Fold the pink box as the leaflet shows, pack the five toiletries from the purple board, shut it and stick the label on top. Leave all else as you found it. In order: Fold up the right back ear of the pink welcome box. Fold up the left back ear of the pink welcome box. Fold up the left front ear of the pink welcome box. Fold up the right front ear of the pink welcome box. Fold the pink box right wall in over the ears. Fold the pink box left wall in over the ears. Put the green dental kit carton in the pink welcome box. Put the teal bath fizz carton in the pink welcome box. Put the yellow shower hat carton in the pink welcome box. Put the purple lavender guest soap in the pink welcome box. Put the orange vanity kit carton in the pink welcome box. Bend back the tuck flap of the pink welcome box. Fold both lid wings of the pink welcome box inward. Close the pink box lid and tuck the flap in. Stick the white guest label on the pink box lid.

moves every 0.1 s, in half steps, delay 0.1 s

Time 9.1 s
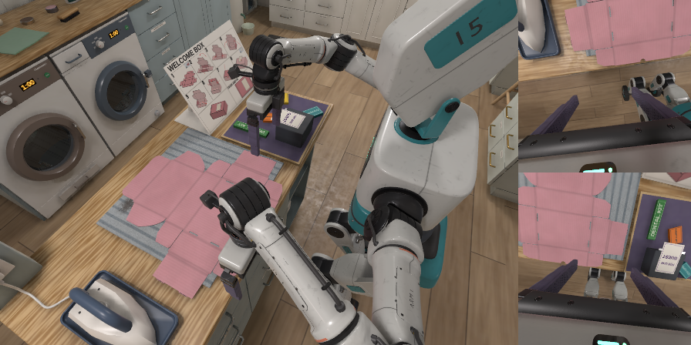C552 R504648394500600500546500589128e557607440 L495654301500600500546500589128e543609247

hold
R500496500 L500496500
R500486500e500486500 L500486500e500486500
R500470500e499470502 L500472500e500470500
R500458500e500458500 L500458500e500458500
R500450500e501454496 L500448500e501452502
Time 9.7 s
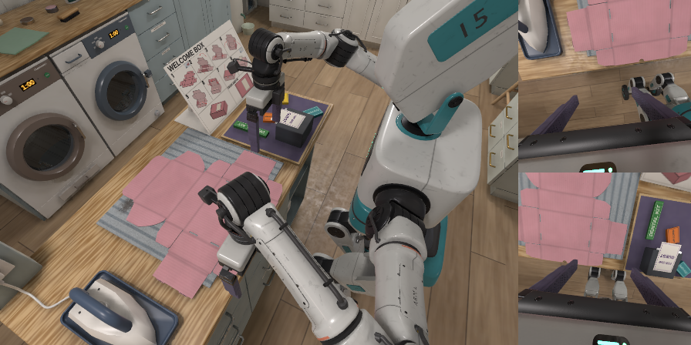C552 R504643394500600500546500589128e557603440 L495649301500600500546500589128e543605247

R500450500e501454496 L500450500e501454502
R500456500e501458498 L500456500e500458500
R500462500e500460500 L500462500e500460500
R500462500e500462500 L500462500e500460500
R500462500e500462500 L500462500e500462500
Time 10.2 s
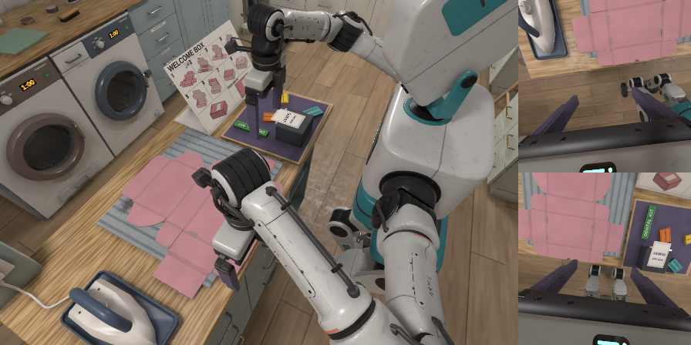C552 R504631394500600500546500589128e557591440 L495637301500600500546500589128e543593247

R500462500e500462500 L500462500e500462500
R500462500e500462500 L500462500e500462500
R500464500e500462500 L500464500e500462500
R500464500e500464500 L500464500e500464500
R500466500e499466502 L500468500e499468498
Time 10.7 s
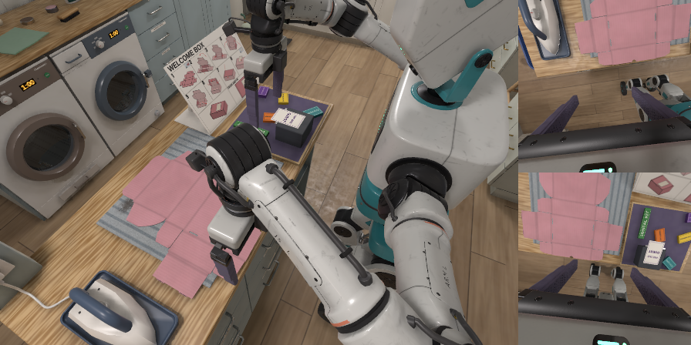C552 R504620394500600500546500589128e557581440 L495627301500600500546500589128e543583247

R500476500e498470506 L500476500e497474495
hold
hold
hold
R500498500
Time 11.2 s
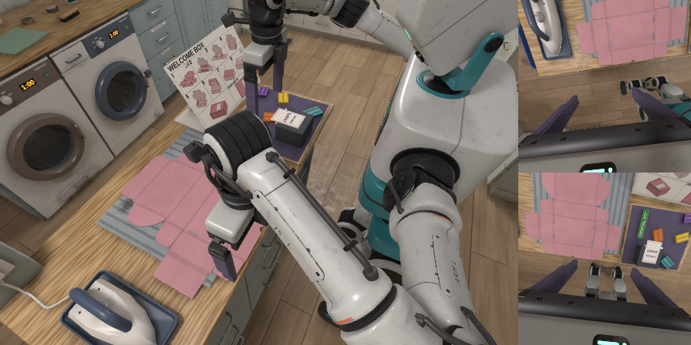C552 R504616394500600500546500589128e557575441 L495623301500600500546500589128e543577247

hold
B500500501
B497500508
B492500520
R501498496 L503500497 B486500533
B482499546
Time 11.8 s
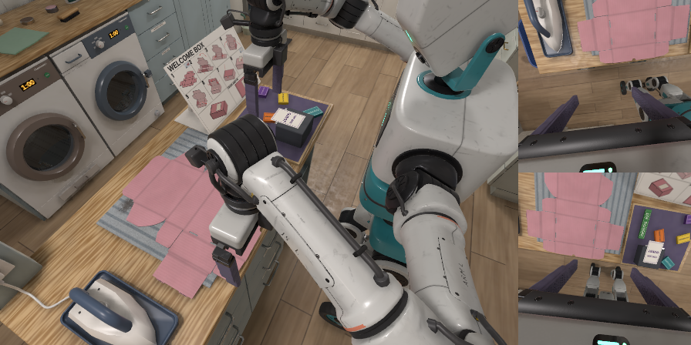C552 R504617391500600500543500590128e556575438 L497623297500600500543500590128e547577245

B478499556
L501498498 B475498564
B472498570
R502498499 B471498574
B471498575
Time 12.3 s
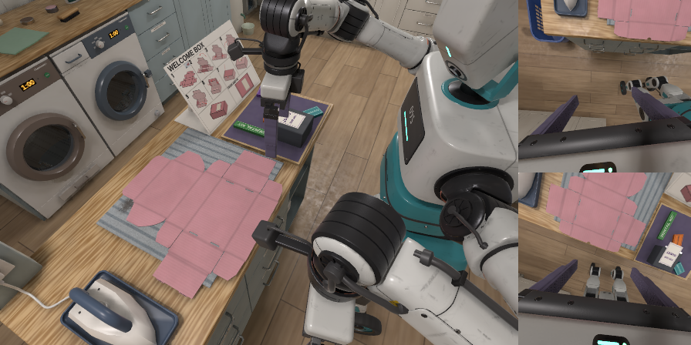C552 R513616359500600500520500598128e552575415 L530623267500600500520500598128e596578227

L502500501 B471498573
B473498569
R500500500 B476499562
B479499554
R498502501 B483499543
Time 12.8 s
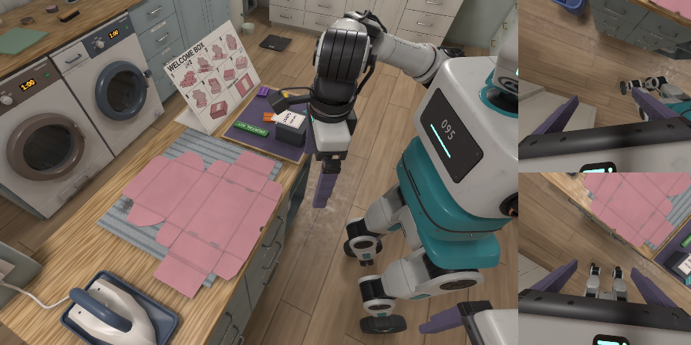C552 R530616332500600500496500600128e553575398 L568623246499600500496500600128e636578222

L498500501 B488499531
R497500503 B493500518
L496500501 B500500509
L496500501 B511500512
R498502501 B525501526
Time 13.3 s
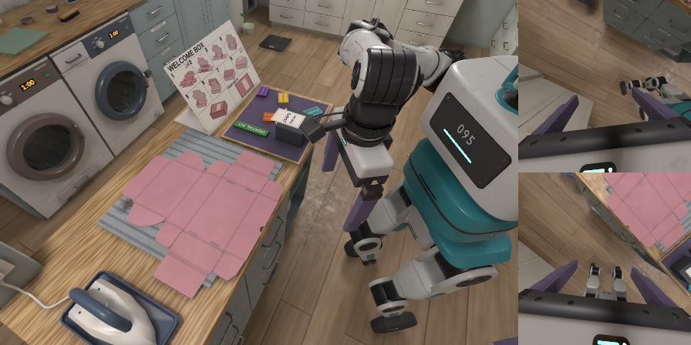C552 R538616321500600500486500599128e555575390 L585623240499600500486500599128e655578224

R496502499 L497502497 B539502543
L499504496 B550503556
R499502496 B557503563
B559503566
B557503565
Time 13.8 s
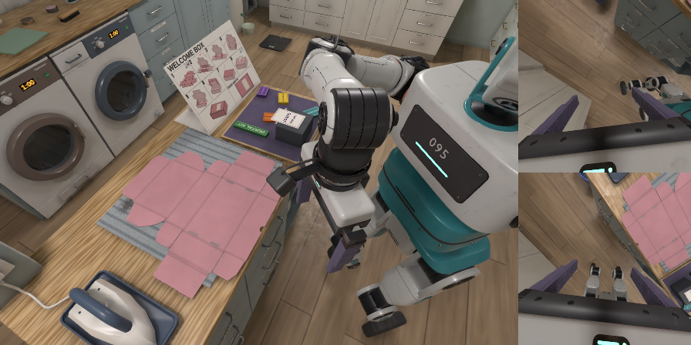C552 R524616299500600500469500595128e529575370 L584623227499600500469500595128e656578223

B552503560
B544503550
R502498501 B532502536
R501498502 B518501520
L501498502 B505500504
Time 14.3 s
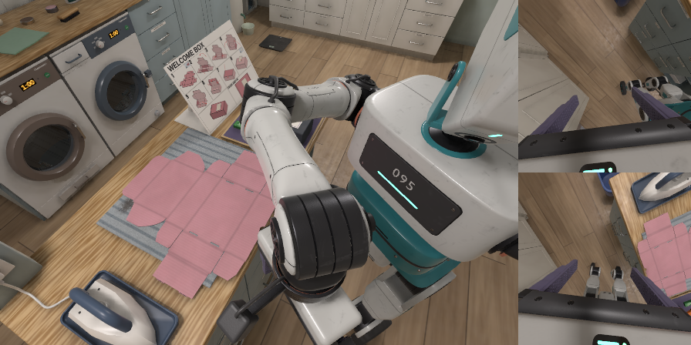C552 R512617268500600500450500587128e502575338 L586623210500600500450500587128e657578222

R501498504 B500500491
B500500481
B503500471
L496500499 B505499462
R499500502 B506499453
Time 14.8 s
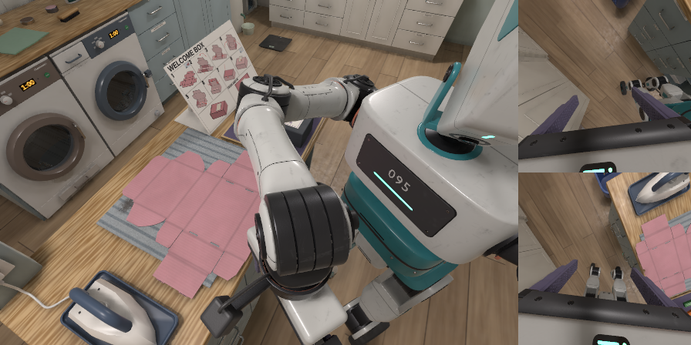C552 R507616274500600500455500590128e501575345 L577623211500600500455500590128e646577217

R499498504 B506500445
L498500501 B507500437
B507500432
B508499427
R499500502 B508499424
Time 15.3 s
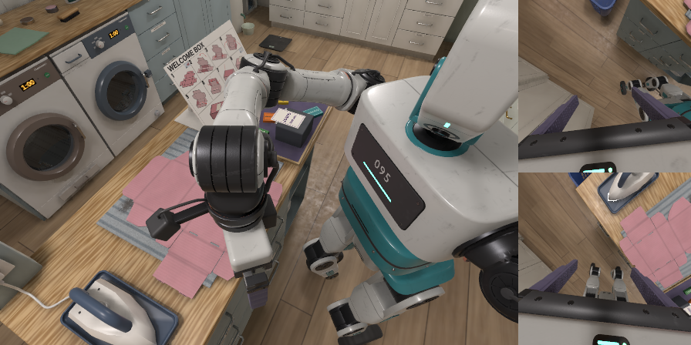C552 R491616295500600500477500597128e502575367 L544623217500600500477500597128e611577207

B508499421
B508500420
B509500421
B508499424
B508499427
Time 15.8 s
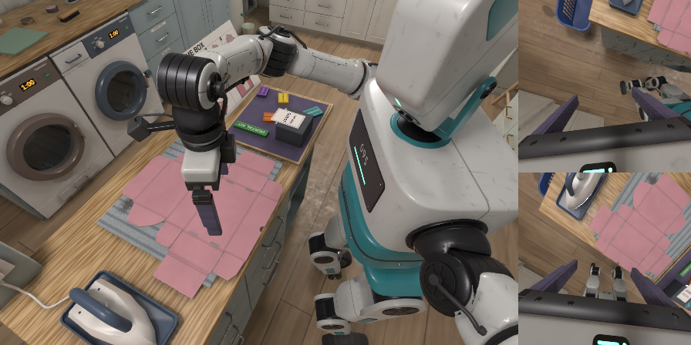C552 R478616327500600500507500600128e510575392 L506623237500600500507500600128e567577207

B507500431
B507500437
B506500444
B505500452
B504500461
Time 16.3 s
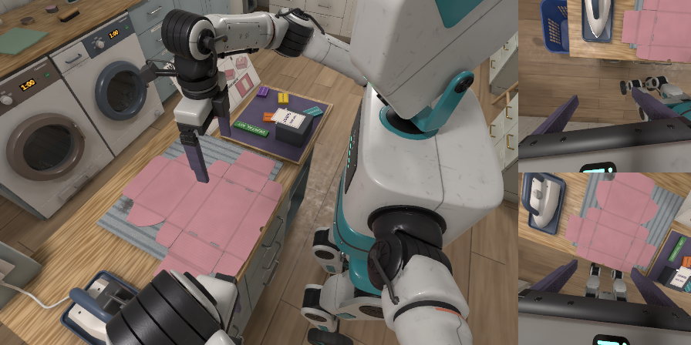C552 R475616352500600500529500596128e519575407 L482623258500600500529500596128e539577214

R501500498 B503499470
L501500498 B502499480
R501500498 B501500491
L503500497
hold
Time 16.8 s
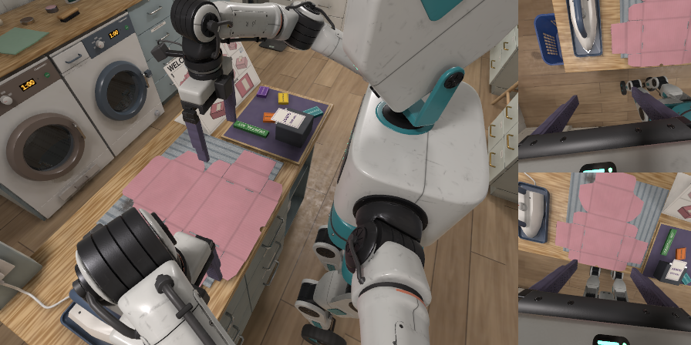C552 R475616364500600500538500592128e525575414 L474622269500600500538500592128e526577219

hold
L499500502
hold
hold
hold
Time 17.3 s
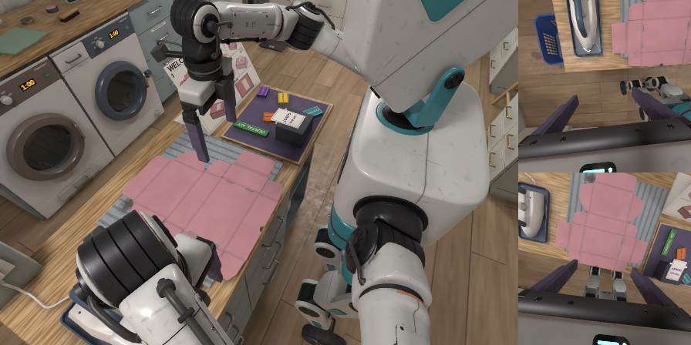C552 R475616363500600500538500592128e525575413 L474623269500600500538500592128e526577219

L500502500
L498506499502498501500
L496512499504496499500
L494518500506494500500
L489526501508492500500
L488534505511490499500
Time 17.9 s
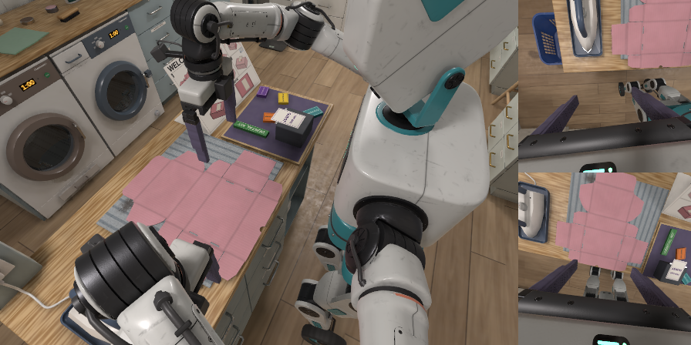C552 R475616363500600500538500592128e525575413 L473625269500600503536497593128e525581218

L485540510511490497500
L483546516513490498500e488546492
L482552526513490498500e483554493
L481556536513492498500e476560497
L480556546513494498500e467556505
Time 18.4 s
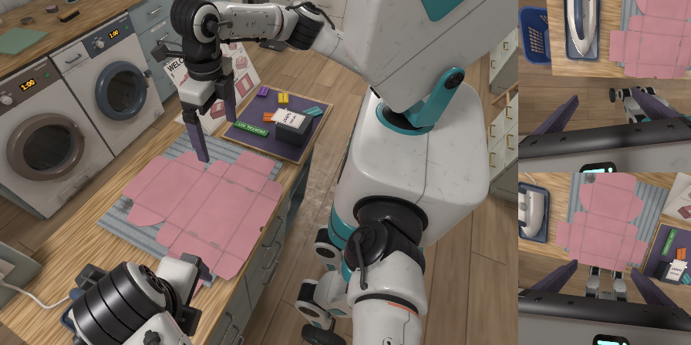C552 R475616363500600500538500592128e525575413 L468638273501599516526484595128e521596216

L479554558513496498500e459554511
L481554570511500497500e453552519
Re500500500 L483550578509502498500e448546526
L483544585506504502500e445536530
L486536590503508503500e441526537
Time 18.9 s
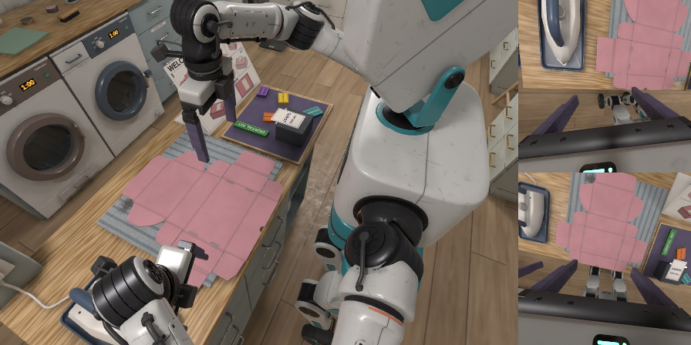C552 R475616363500600500538500592128e525575413 L463653291504597526524474593128e507610222

L490534589501510502500e442516541
L494528584498510506500e446506542
L496522578496510507500e447498547
L497516572495510509500e450490548
L498514564495510511500e458484544
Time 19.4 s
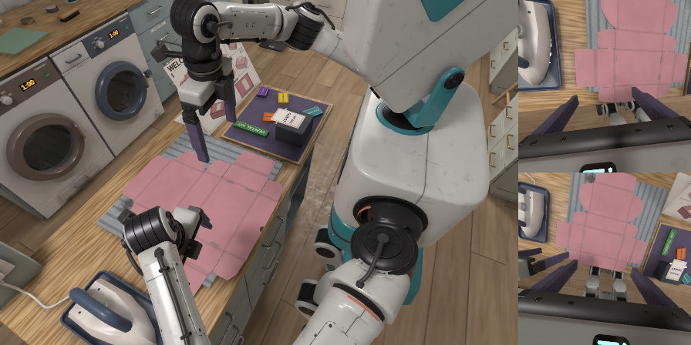C552 R475616363500600500538500592128e525575413 L461660312502597524533476591128e495612232

L496512555494510513500e466482538
L497510545492508512500e468476537
L497508537493508510500e474478532
Re502502501 L496504526495506509500e482480526
L496502520496504507500e489480517
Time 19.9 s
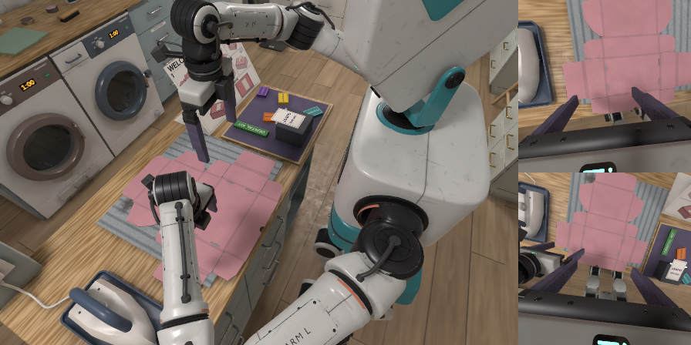C552 R475616363500600500538500592128e524575413 L460663326494598517542487590128e485606243

L496502513496504505500e489486516
L498500508497502503500e495494509
Le498496501
L502502501
hold
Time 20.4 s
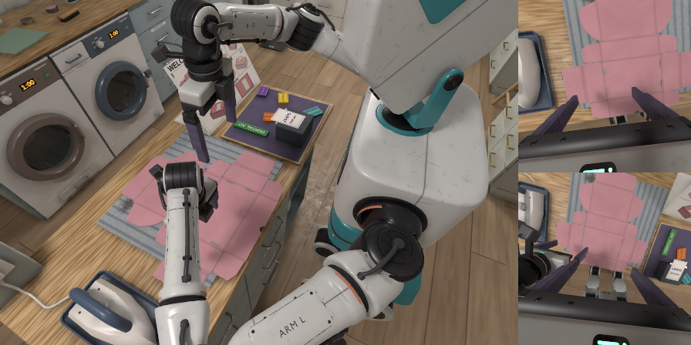C552 R476616363500600500538500592128e525575413 L459664330490598514545492589128e482604247

hold
R516532515500502500460e510498536 L500500500500500500460
R533566529500502500460e521496569 L500498500500500500460
R543584538500502500460e522512580 L500498500500500500460
R547588539e519528577 L500500500500500500460
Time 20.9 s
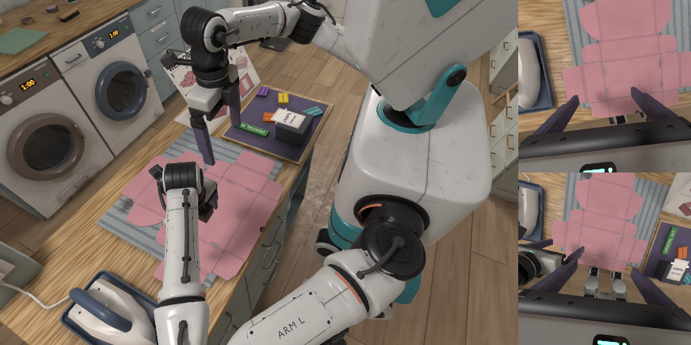C552 R480626367499600500539500592128e528575425 L459664330490598515545491589103e482603247

R547592539499504498460e518540572 L498502499500500500460
R547592539499504498460e519540564 L501504496500500500460
R547592539501504498460 L507526475496500499460
R547590539501502498460 L515550450491502495467
R547590539500502500460e524554553 L519566437488502492500
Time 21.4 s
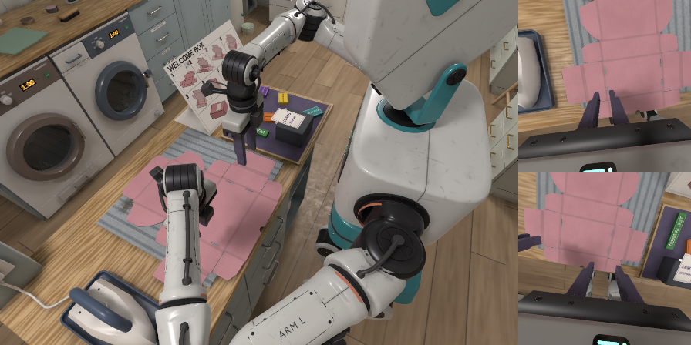C552 R493651378500600500542500591032e533586443 L460668326491599513545493589003e484605243

R547590539500504500478e525558549 L518572432488500492500
R546590541e528554546 L520574431488500492500
R545590538501502498500e531542543 L520572433488500492500
R545592538500502500500 L516568453492500493500
R543590538500504500500 L510562474495500496500
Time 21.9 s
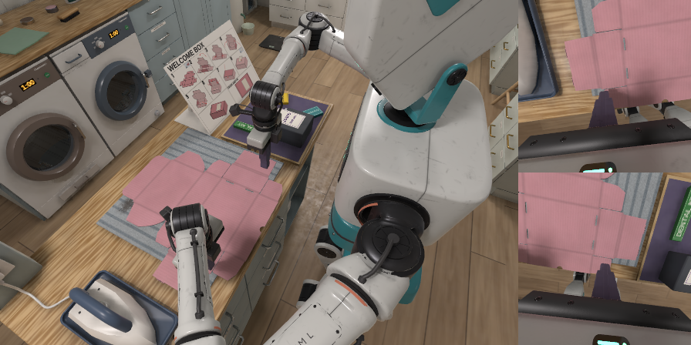C552 R504673387500600500544500590000e539598453 L465685310498600503546499589000e490609237

R533582529 L505548491
R520574516 L502534499
R509556505 L500518500
R499538502 L496504501
R482518503 L482500505
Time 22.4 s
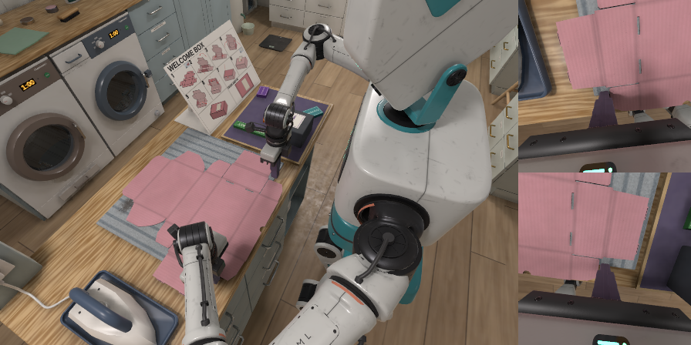C552 R512695394500600500546500589000e545610458 L467697306500600500546500589000e490613237

R465506504 L467500507
R461500505 L462500508
R465500504 L465500504
R480500503 L480498503
R494500500 L493498502
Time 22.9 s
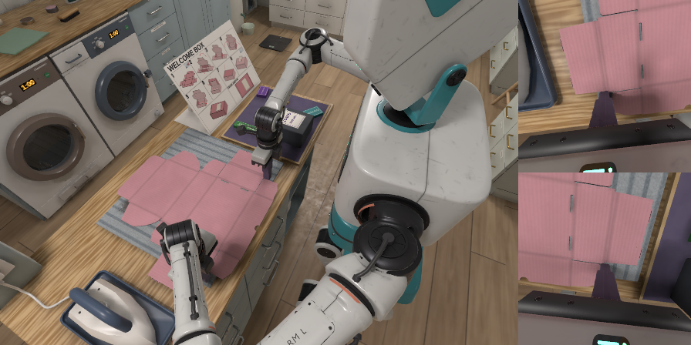C552 R504697395500600500545500589000e542610457 L459697308500600500546500589000e488613240

hold
hold
hold
R487470509 L495472509502500499500
R470446518 L489446524506500495500
R440458532 L475458551507500496500e476488531
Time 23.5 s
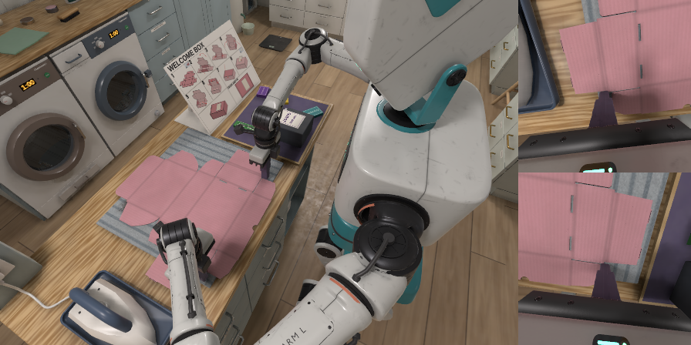C552 R502695395500600500546500589000e542609457 L458695309500600501545499589000e487613240

R418488545 L463484577507500496500e460494559
R406500551 L457498588508500494500
R405500553 L457498589509500497500
R406498551 L459498588509500497500
R408504550 L457498588509500497500
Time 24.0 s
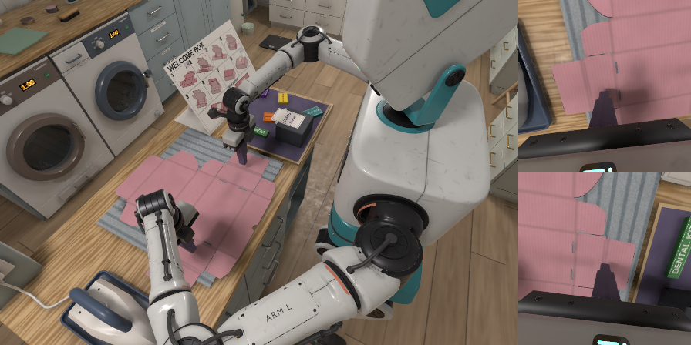C552 R478689408500600500546500589000e537608451 L447689330505599510545489589000e476613259

R422518544 L455498589509500497500
R442532533501498502500 L457500588509500498500
R468538518 L460508586509498498500
R488534507 L462520578509498498500
R498520501 L475540551
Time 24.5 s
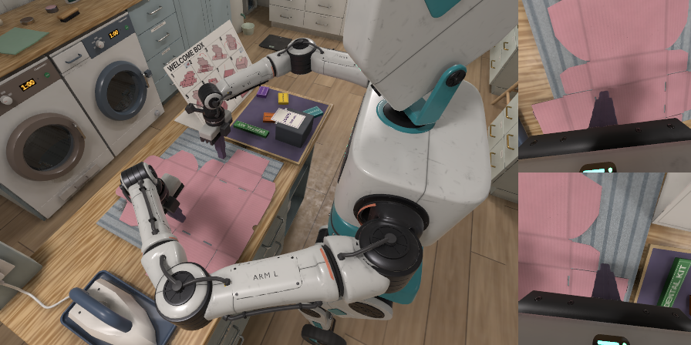C552 R463695417501600499545500589000e531612444 L437689352509598516544481588000e472616278

R500508500 L487550521502500501500e504518530
L497536503
L498512499
hold
hold
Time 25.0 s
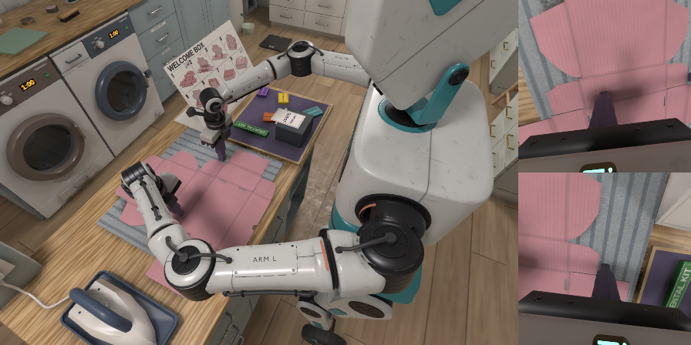C552 R463697417499600500545500589000e531613444 L434696359510598519544479587000e472619287

hold
hold
hold
R496500501
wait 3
R497502495
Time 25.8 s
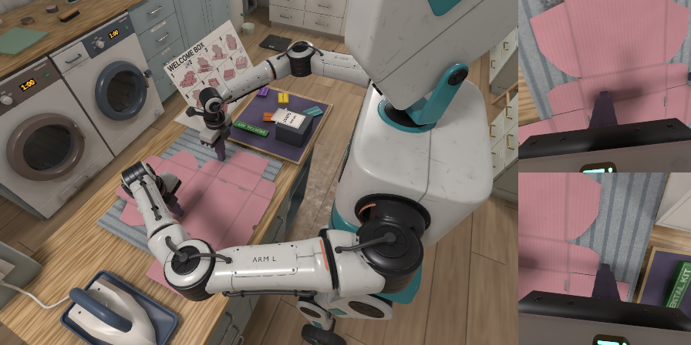C552 R463697417499600500545500589000e531613444 L434696359509598519544479587000e472619287

R495502490
R493502488
R493500489
R492492491
R493484489
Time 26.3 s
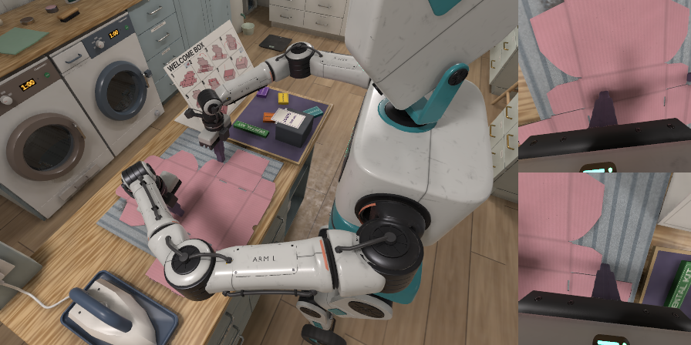C552 R462697416500600501545499589000e530613442 L434696359509598518544479587000e472619287

R493476488
R494472486
R491466483 L500510500
R488464478
R486464471
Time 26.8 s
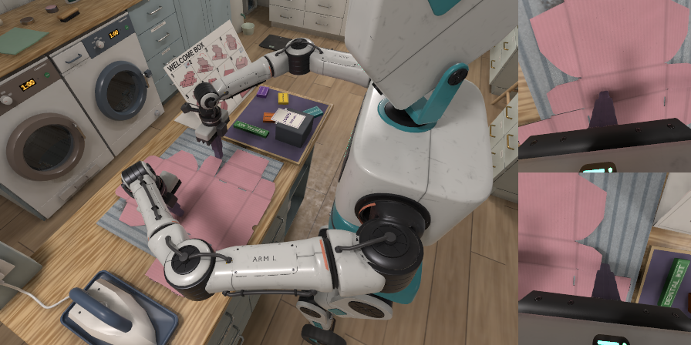C552 R461688413500600501545499589000e529609441 L433696359509598518544479587000e472619287

R483468466
R480476463
R478486460
R476500453493500502500
R472516446488500507500
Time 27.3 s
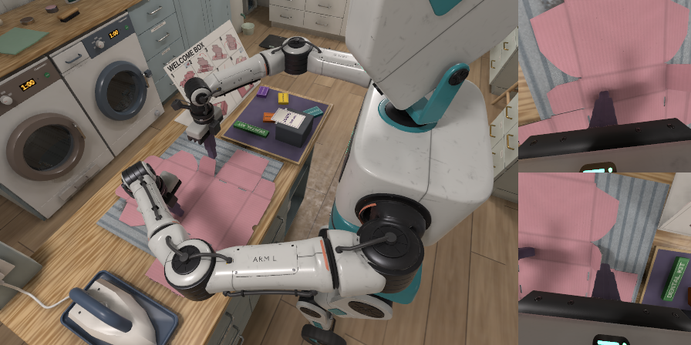C552 R457681406500600500545500589000e526606436 L433696359509598519544479587000e472619287

R471534443483500508500
R471530450480500511500
R476532455480500511500
R478538462483500509500
R482538470
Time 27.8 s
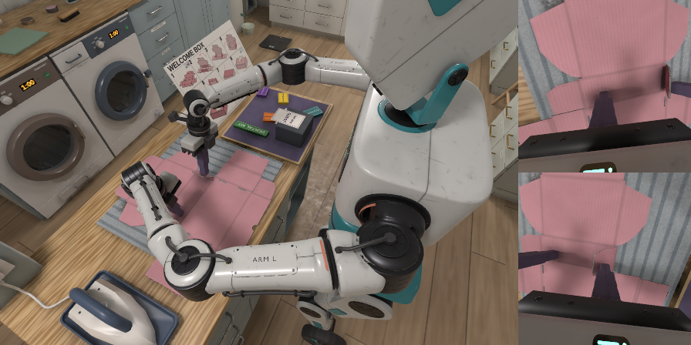C552 R450690391491598483544519588000e524614431 L433696359509598519544479587000e472619287

R488536478 L499504498
R492530485 L493478488495500503500
R495524494 L486454471490500505500
L471458443487500509500
R500514500 L458486417485500508500
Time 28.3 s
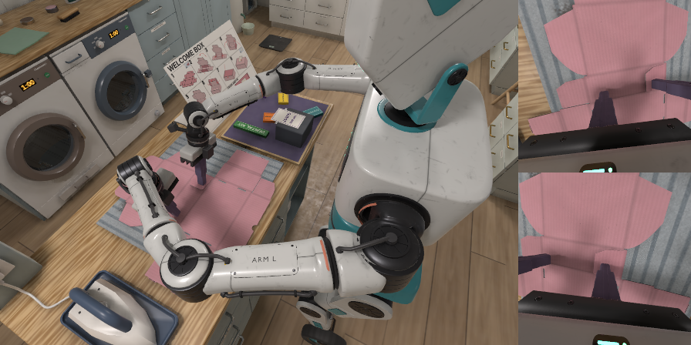C552 R448695388490598482544521587000e523617427 L431690355506599514545485588000e471616286

L449502404486500506500
L451504406486500506500e500488471
L459518421488500505500e499494481
L468532440491500503500
L481540467
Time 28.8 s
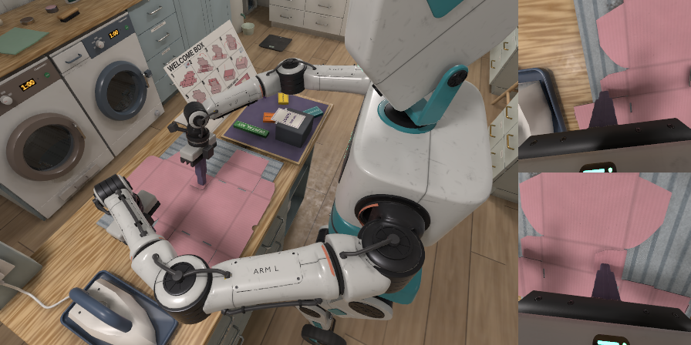C552 R448695388491598482544520587000e523617427 L419692330500600501545499589000e472614277

L493536489498500501500
L500522500
L499508502
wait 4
L498502501
hold
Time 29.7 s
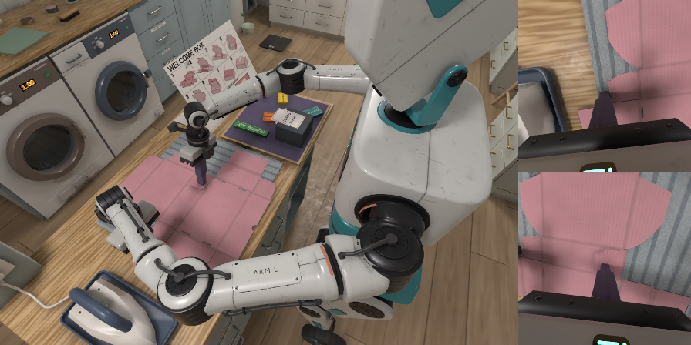C552 R448695388491598482544520587000e523617427 L418697329500600500545500589000e472616278

L498504501
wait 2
L501502504
L502502509
L502502513
L502500513
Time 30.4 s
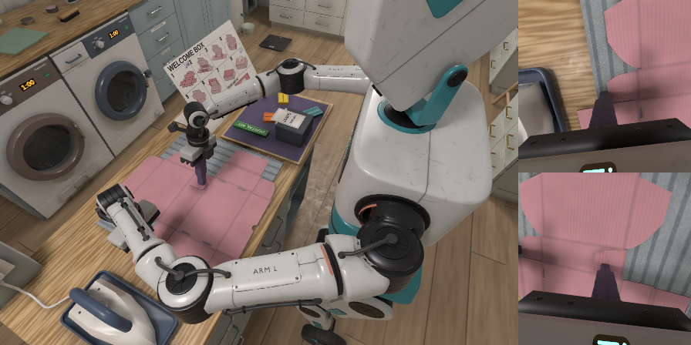C552 R448695388491598482544520587000e523617427 L419697329500600500545501589000e472616278

L502494513
L502484513
L504476516
L505472518
L508466523
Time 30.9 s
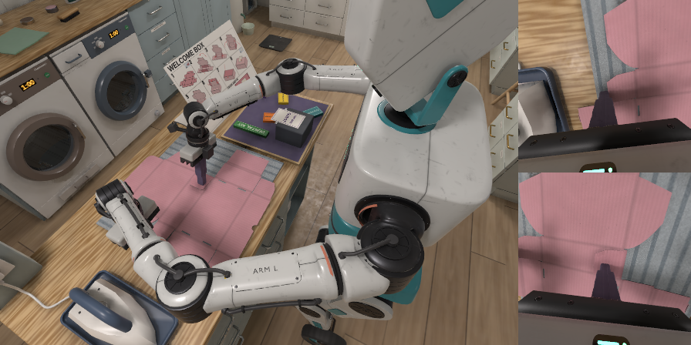C552 R448695388491598482544520587000e523617427 L419693330499600499545502589000e472614278

L510464528
L514466536
L515468540
L519476543e498482514
L518488545
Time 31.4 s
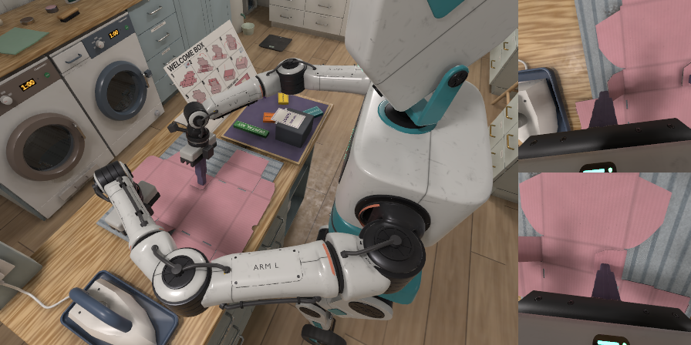C552 R448695388490598482544520587000e523617427 L422682336499600499545501589000e471609281

L523504550507500496500
L525514551512500493500
L525520551517500492500
L524526553519500491500
L522534546520500489500
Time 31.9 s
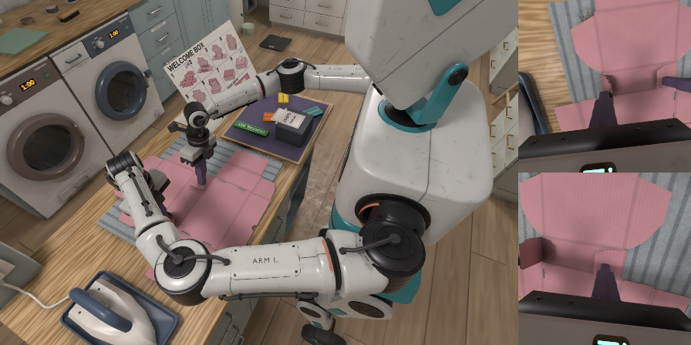C552 R448695388490598482544520587000e523617427 L428685349504600509545491589000e471611284

L518540539517500491500
L514540531510500495500
L510536524
L504530514
L501524504
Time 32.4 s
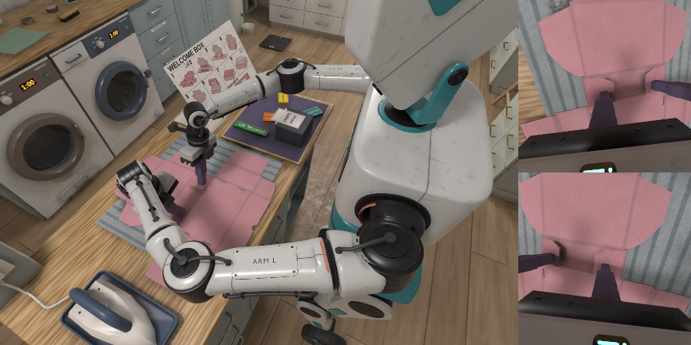C552 R448695388490598482544520587000e523617427 L432695358509598518544480588000e472619287

L499516502
R501508498 L499510502
R501476498 L499480502498500501500e497482497
R502440499 L500444500495500503500e496464493
R512414495 L503414488495500503500e494452486
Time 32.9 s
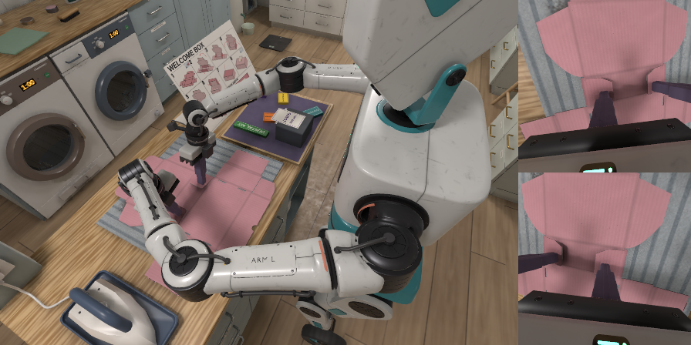C552 R448689388491598482544520587000e523614429 L432689358508598517544482588000e471615286

R529418486e510452530 L510414472495500503500
R554450472e517462541 L515444442493500502500
R577482458 L523474417493500502500
R589500451 L532494405493500502500
R589496451 L537498404493500502500
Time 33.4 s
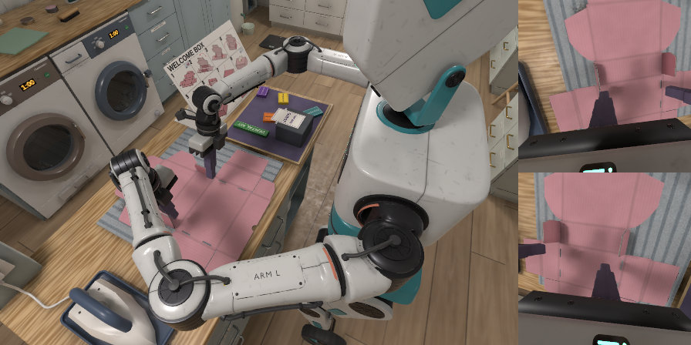C552 R464677379490598482544520587000e528606439 L438676341504599511544488589000e473608269

R591498452 L544510409493500502500
R591500452 L548520414493500502500
R589508453499498498500 L555530420491500502500
R581522457 L558538425491500502500e536504434
R555556470 L559542428493500502500e540502437
